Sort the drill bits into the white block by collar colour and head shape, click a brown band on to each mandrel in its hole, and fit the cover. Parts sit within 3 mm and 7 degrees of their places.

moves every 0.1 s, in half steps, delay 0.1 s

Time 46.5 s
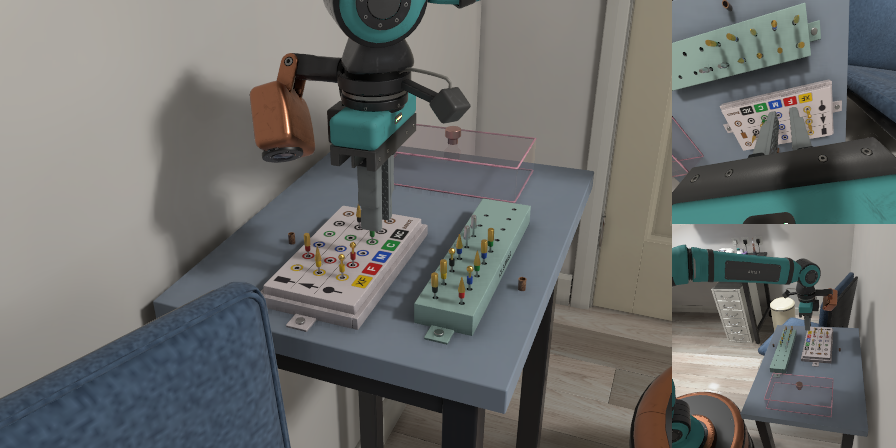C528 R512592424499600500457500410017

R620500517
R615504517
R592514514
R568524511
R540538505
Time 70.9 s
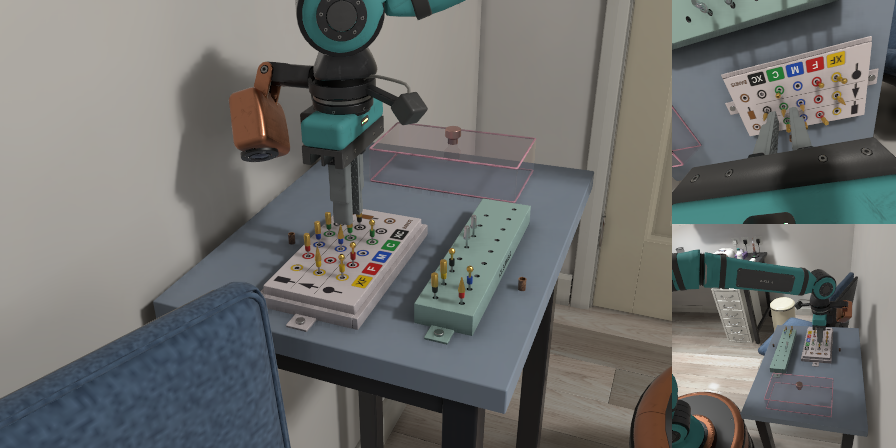C528 R500595438500600500457500410017

R569478450
R580488441
R584494437
R584498437
R581504440
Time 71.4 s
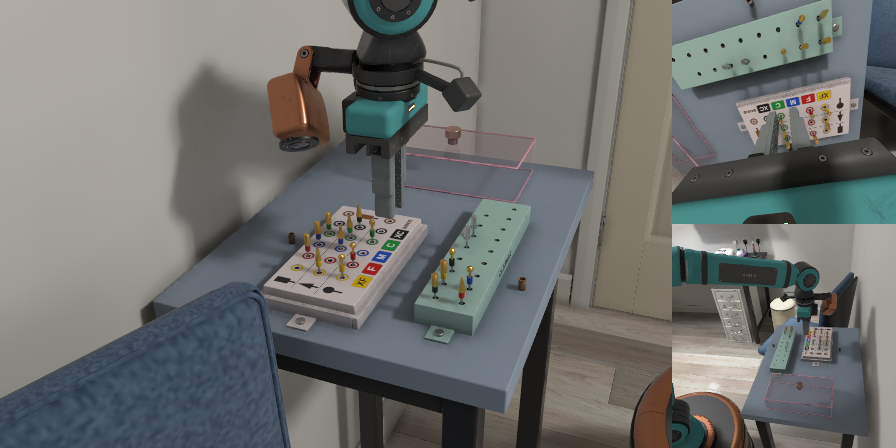C528 R512592429500600500457500410017

R569512450
R552524461
R531538477
R517546488
R507544496
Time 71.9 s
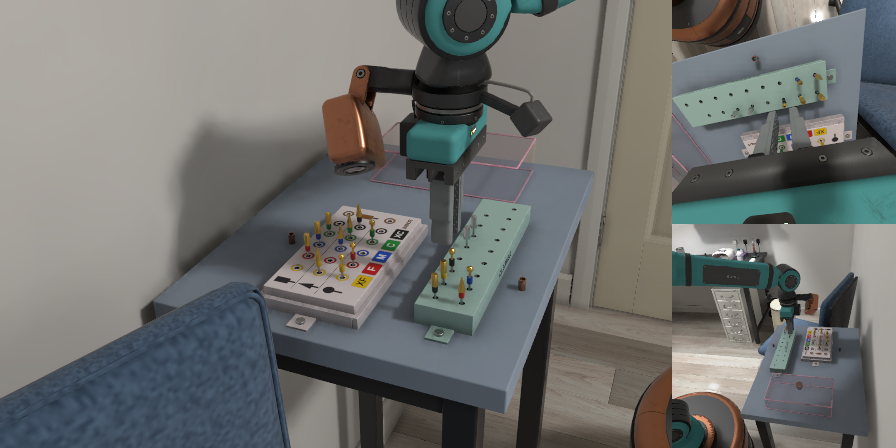C528 R525595419500600500457500410017

R503534500
hold
hold
R503500500
hold
